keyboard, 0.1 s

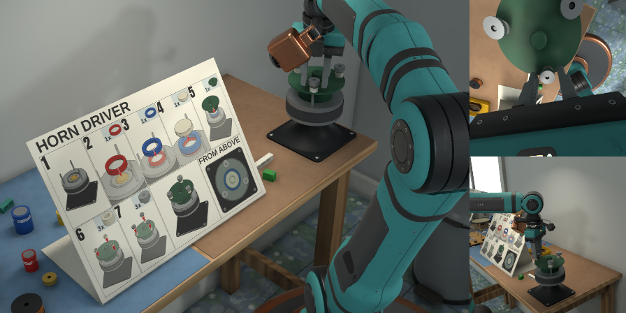R 172 638 1186, 0 100 0, 97 0 -23, 33. Base. Camera 818, 0 58 82, 100 0 0

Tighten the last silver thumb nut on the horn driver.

-
